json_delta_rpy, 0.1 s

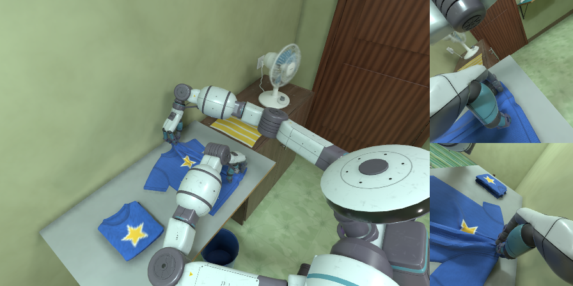R 963 -172 83, -1 1 -100, 10 100 1, 0, tips 21 48 153, 30 63 155, 5 60 153. L 617 -194 21, 0 0 -100, 10 99 0, 65, tips 21 -15 153, 29 -100 155, 6 -101 154. Camera 267 518 970, 40 -61 -69, -84 -54 0

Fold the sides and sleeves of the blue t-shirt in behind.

{"left": {"grip": 0.52, "thumb": {"thumb_x": 0.3, "thumb_y": -2.3, "thumb_z": -0.1}, "index": {"index_x": 0.3, "index_y": 2.1, "index_z": -0.2}, "middle": {"middle_x": 0.8, "middle_y": 2.0, "middle_z": 0.0}}}
